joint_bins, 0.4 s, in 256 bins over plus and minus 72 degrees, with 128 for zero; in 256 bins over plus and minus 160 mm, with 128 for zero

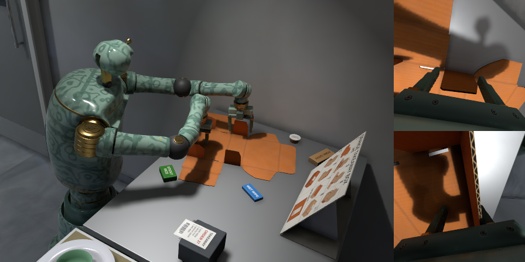R joints 93 -4 -78 76 114 -116 40, 504 101 15, 4 9 -100, -98 22 -2, 58. L joints 94 13 -58 43 100 -120 -38, 703 194 36, 10 -1 -99, 97 -22 10, 89. Torso joints 212. Base. Camera 446 -1322 980, 3 84 -54, 100 1 6

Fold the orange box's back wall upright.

128 128 128 128 128 128 128 125 127 130 128 133 130 126 131 206 128 128 128 128
